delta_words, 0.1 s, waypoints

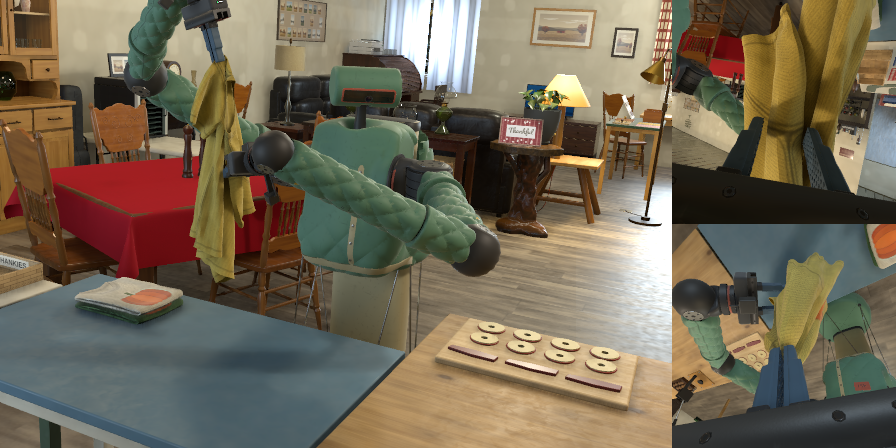R -258 59 1623, 29 96 -5, -69 24 68, 2. L -205 311 1608, -44 37 81, -88 0 -48, 42. Base. Camera 746, 2 25 97, 100 -6 0

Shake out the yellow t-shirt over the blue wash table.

R left 1 tipaway 0 close 2 L right 1 down 1 near 1 tipaway 0
